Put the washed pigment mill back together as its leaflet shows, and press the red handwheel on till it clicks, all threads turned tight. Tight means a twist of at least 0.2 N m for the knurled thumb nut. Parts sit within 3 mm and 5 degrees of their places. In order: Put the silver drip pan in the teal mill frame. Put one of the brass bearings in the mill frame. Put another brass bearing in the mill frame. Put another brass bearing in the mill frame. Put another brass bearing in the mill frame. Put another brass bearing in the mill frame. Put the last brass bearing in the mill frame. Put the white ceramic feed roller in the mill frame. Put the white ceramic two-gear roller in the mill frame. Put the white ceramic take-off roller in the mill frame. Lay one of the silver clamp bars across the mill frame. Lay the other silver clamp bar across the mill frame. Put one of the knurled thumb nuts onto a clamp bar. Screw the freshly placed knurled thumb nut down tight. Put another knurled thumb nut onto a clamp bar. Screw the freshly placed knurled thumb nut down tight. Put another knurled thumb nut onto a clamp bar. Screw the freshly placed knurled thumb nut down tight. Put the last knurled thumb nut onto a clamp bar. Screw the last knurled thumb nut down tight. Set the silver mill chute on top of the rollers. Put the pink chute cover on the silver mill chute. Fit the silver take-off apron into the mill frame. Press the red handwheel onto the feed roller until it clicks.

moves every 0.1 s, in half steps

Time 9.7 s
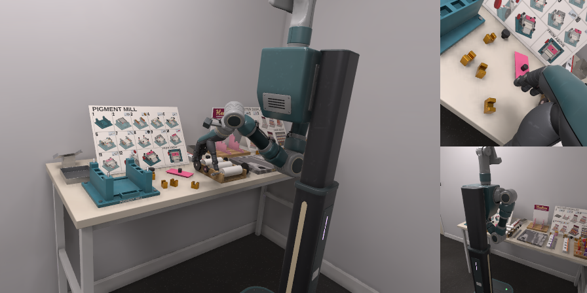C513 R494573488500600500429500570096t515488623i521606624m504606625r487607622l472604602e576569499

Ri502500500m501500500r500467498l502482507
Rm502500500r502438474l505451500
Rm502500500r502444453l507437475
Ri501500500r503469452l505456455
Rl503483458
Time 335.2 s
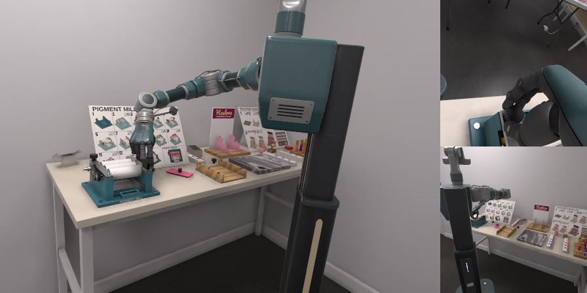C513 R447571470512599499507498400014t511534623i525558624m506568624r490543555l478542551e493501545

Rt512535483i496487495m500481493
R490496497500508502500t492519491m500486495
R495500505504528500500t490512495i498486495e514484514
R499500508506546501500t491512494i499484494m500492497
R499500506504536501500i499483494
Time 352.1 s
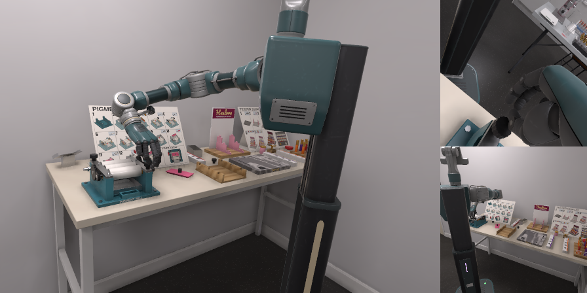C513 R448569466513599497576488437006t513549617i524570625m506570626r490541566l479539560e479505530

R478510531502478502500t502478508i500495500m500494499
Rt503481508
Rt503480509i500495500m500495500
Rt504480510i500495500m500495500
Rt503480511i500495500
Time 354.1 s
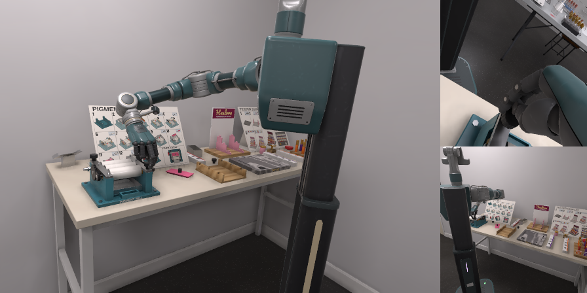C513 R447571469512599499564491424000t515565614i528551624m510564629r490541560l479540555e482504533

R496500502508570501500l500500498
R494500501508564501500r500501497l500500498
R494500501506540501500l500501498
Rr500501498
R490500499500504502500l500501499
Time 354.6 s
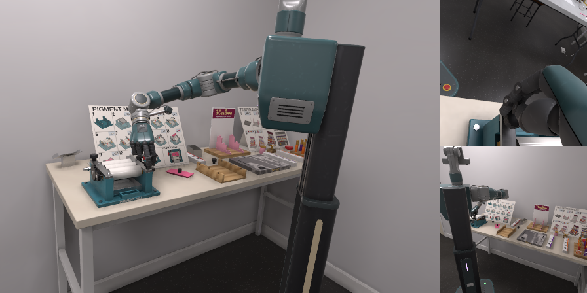C513 R447570469513599499528495404000t516565614i526549623m510565629r490542557l478541552e490503541

Rl500501499
Rt503509494i495491495m494473486r499501499
Rt501498501i496496498m495479490r500500501l500500501
Rt500477508i498509501m497493494r500498506l501498505
R490500499t500461510i499518502m497504496r500498505l500499505
Rt501459511i500519502m498505497r500498508l500499504
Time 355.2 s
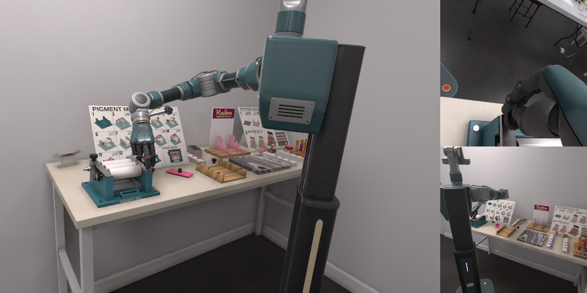C513 R448570469513599499528495404000t515563614i524552623m508565628r490541560l478540554e489503541

Rt500456511i501518502
Rt499456511i500511502r500500504l500500502
Rt497453510
Rt495449509l500500502
Rt494445508
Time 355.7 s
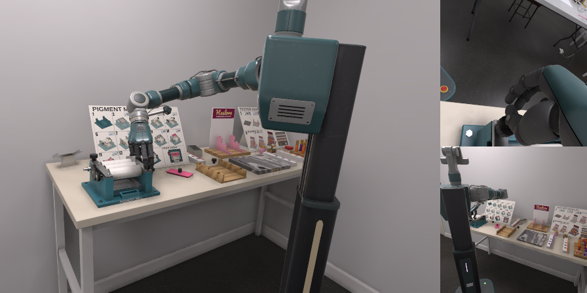C513 R447570466512599498528495404003t520551616i524570625m506569625r490540566l478540558e489503540

Rt493444507
Rt494444507l501499501
R492510529502500502500t495446506
R490510531500486502500t496446506
R488510532500472502500t496445506
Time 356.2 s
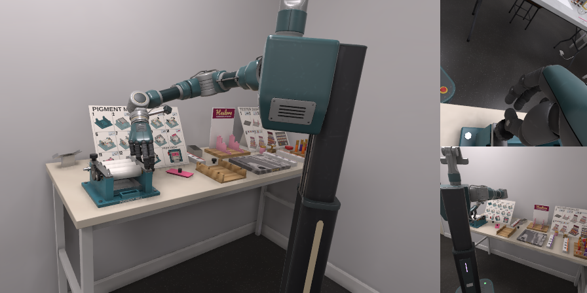C513 R447569465512599498529494405007t519547617i524569625m506569625r490540566l479539559e488503540

R486510532498464502500t495444506e477498479
R486510532498462502500t496443506e477500477
R484512532498462502500t497443506e479502476
R482512531498464502500t498442505
R480512531500464502500
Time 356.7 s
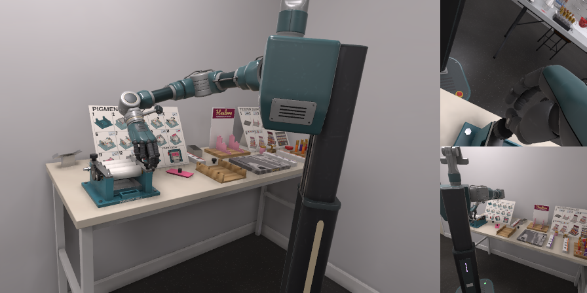C513 R448569465512599497559491420006t517548618i524569625m506569625r490540566l479539560e483504534

R480512531500462502500t499441505
R480512531498462502500t500441505
R477510529498466502500t499462509i500497500m500497500
R475512529500478502500t499478508i500495500m500495500
R477510527t499480508i500495500m500495500
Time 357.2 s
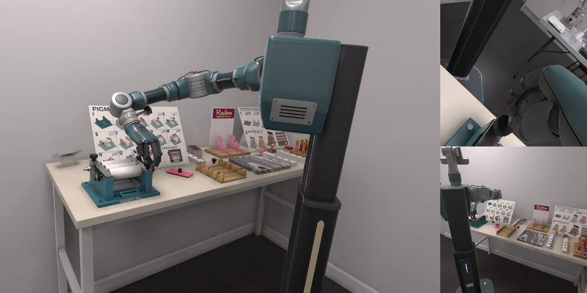C513 R448570467513599498582488444000t515554616i524567626m506567626r490540566l479539560e478505527

Rt500481509i500494500m500495500
R486504518502500504500t500480510i500494500m500494500
Rt500480510i500494500
Rt500480511i500493500m500492499
R490502513t500481510i499492499m500491498
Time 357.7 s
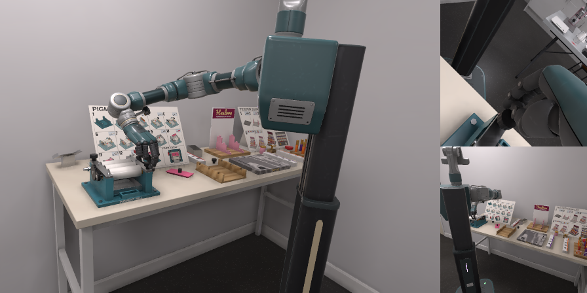C513 R447570468512599499582489444000t515561614i525561626m506564627r490540566l479539560e478505527

Rt500482510i499491499m500490498
Ri499490498m500489497
R492504513502504502500i499491499m500488497
R491504511504524501500i498495498m500487496e512494519
R491506511506546501500t501481508i497494498m500491496e524494533
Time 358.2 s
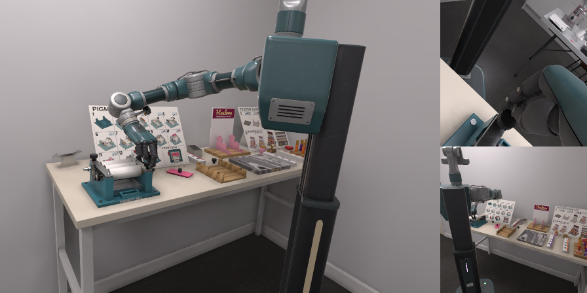C513 R447570468512599499579490440000t515562617i526558628m507563629r490540566l479539560e478504529

R493506511508564501500t501494503i496486495m499484492r500500498l500500499e536496546
R493506511510570501500t503506497i494479492m498477489r500500497l500500497e543494551
R491506509510570501500t504514491i493476489m497473486r500500497l501500497e542490549
R491506507508564503500r500500497e540490543
R489506505504542503500r500500497l501501498
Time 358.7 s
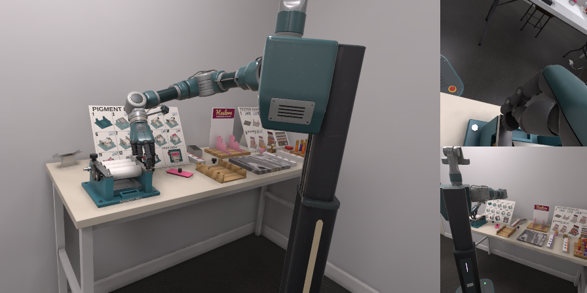C513 R447570469512599499534495406000t515562616i525552626m509563629r490540563l479539557e488502540

Rl501501498
Ri494482491r500500497l500500498
Rl500500498
R491502505t503511493m495474486
R491496505502502502500t502500499i496490495m496481490r500501500l501500500
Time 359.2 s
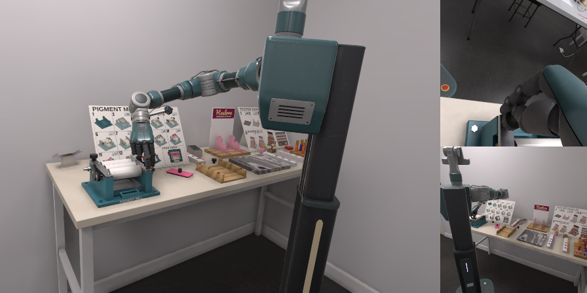C513 R447570469512599498528495404000t516563615i525551626m509563629r490540559l479540553e490502541

R490488503t500477507i499507500m497496495r500501503l500500503
R488480503t501468509i500517501m499508497r500500504l500499503
R490478503t500462509i501518500m499509497r500499504
R496484502t500464507i500516499r500499503l500500502
R504490500t499474502i499507499l500500502
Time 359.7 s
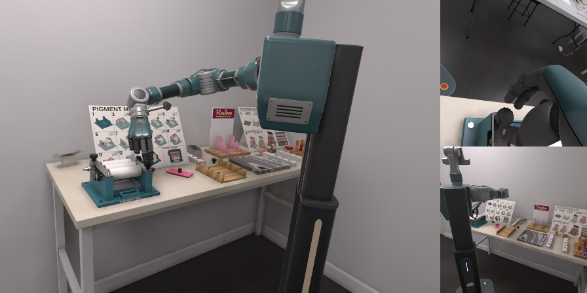C513 R445566469511599499527496404033t516524624i525572625m506571625r491540564l479539557e490500542

Rt499491501i499501500r500500502
Rt500501500i499498500l500500502
Rt500505500
hold
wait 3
R504500498
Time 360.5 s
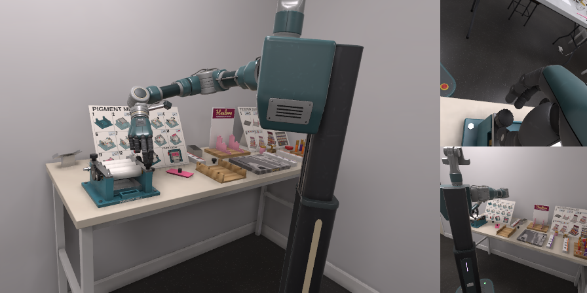C513 R446566469511599499527496404035t515522624i524571625m506571625r491540566l478539559e490500542

hold
hold
hold
R502500498498488500500
R502498498498476500500
R501498496496470500500
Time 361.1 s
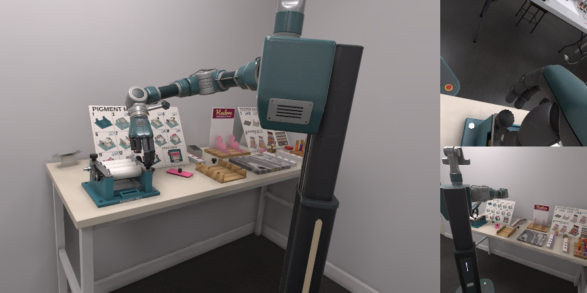C513 R446566469511599499537495407035t515522624i524571625m506571625r491540566l478539559e489501541

R501498496496470500500
R502500498496468500500e477500477
R502500500498470500500
R502498498498470500500
R502500498498470498500
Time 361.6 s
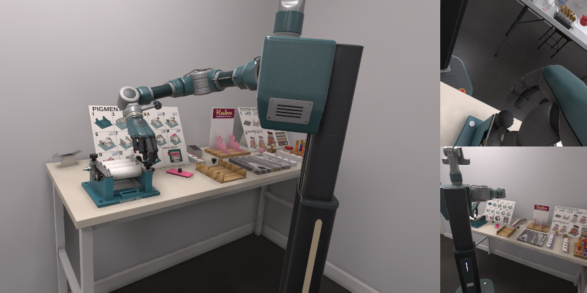C513 R446566469511599499559492420035t515522624i524571625m506571625r491540566l478539559e484501536

R502500498496470499500
R502500498496470500500
R502498498496470500500
R502500498498470500500
R500508498500482500500t500506499i500497500m500497500r499501500
